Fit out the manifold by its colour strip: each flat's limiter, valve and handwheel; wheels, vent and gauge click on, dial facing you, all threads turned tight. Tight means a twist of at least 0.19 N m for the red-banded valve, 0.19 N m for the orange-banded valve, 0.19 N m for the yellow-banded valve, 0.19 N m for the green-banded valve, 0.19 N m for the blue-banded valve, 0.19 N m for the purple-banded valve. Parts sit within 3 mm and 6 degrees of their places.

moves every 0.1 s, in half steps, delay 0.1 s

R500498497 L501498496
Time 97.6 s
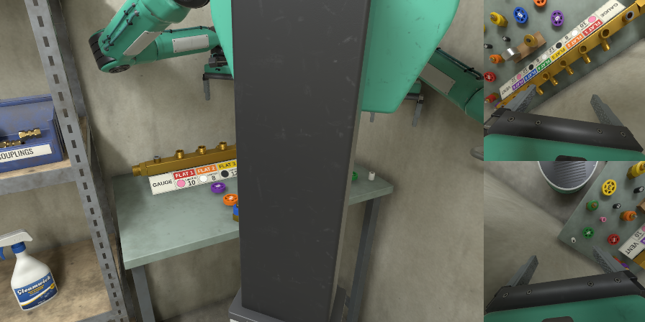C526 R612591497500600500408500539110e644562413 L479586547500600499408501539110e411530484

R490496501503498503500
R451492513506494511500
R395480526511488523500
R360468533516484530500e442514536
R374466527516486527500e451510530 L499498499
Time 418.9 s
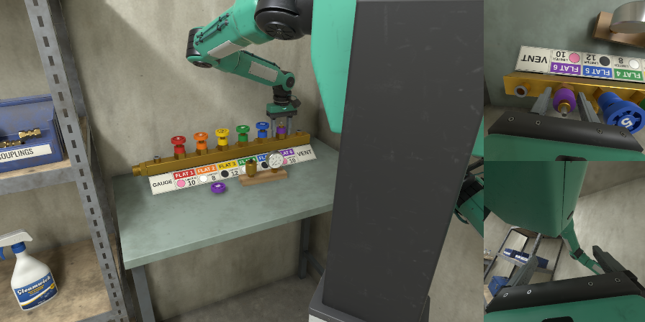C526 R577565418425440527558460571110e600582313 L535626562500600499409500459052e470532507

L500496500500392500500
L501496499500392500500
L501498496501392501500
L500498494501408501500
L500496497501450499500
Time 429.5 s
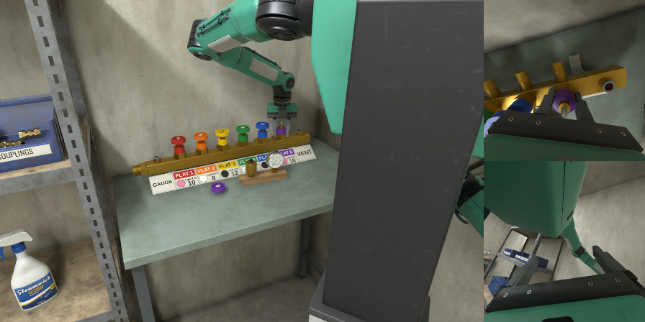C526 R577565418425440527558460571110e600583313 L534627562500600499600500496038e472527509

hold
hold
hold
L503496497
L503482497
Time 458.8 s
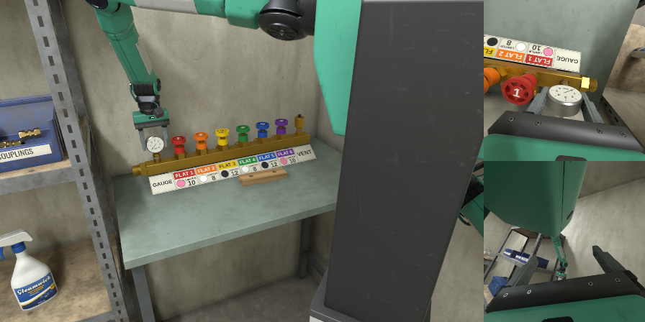C526 R578565417425439527558460571110e600583313 L421616515499600502408500462061e425490454

L503494500
L503490500
hold
hold
hold
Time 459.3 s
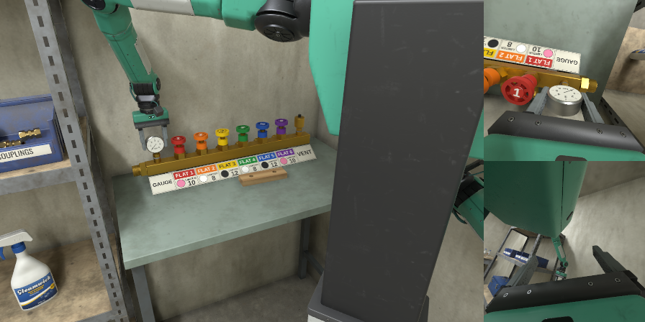C526 R577565418425440527558460571110e600583313 L421616514500600499408500462061e424490454

L503496497500500500500
hold
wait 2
L503496497500500500529
hold
hold
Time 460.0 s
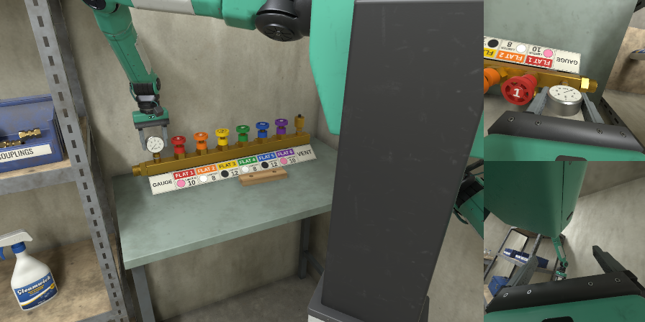C526 R577565418425440527558460571110e600583313 L421616514500600499408500462061e424490454

L501498499
hold
L501480501501500501500
L501456501
L504432496
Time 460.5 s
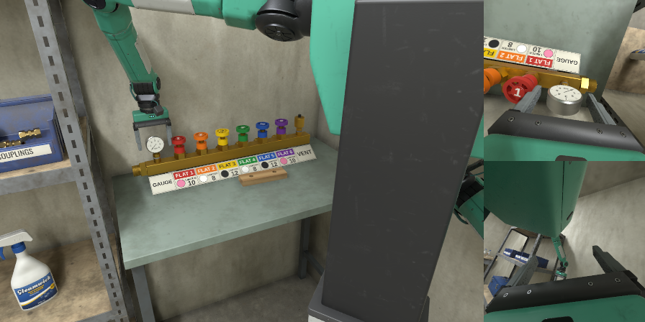C526 R577565418425440527558460571110e600583313 L421614515500600499408500462090e424489453

L511416491
L532418476
L559430455e500458441
L578444442e503458441
L585454437
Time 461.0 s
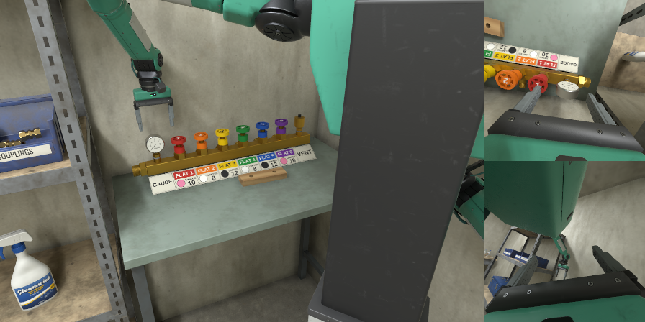C526 R577565418425440527558460571110e600583313 L428595510499600499408499462090e423478439

L580468442
L571480449
L554494460
L537506474
L520510486
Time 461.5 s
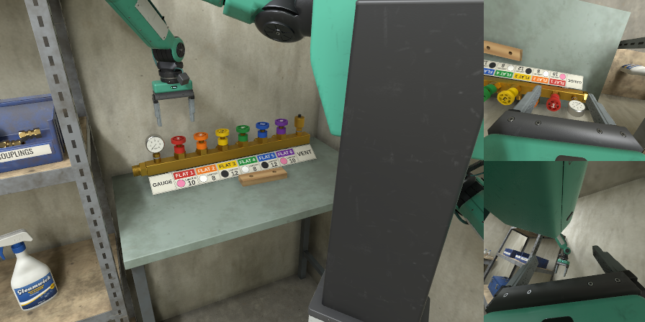C526 R577565418425440527558460571110e600583313 L447587495499600500408499462090e425469430

L508504494
hold
hold
hold
hold
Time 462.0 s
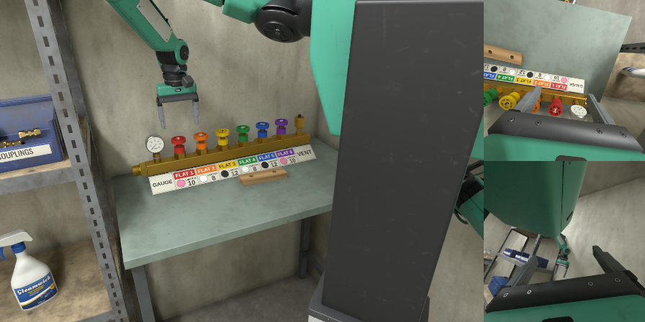C526 R577565418425440527558460571110e600583313 L449588494500600499408499462090e425469431

hold
hold
hold
hold
hold
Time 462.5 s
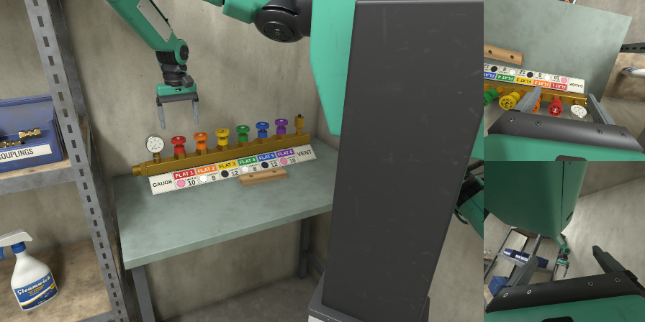C526 R577565418425440527558460571110e600583313 L449588494500600499408499462090e425469431

done
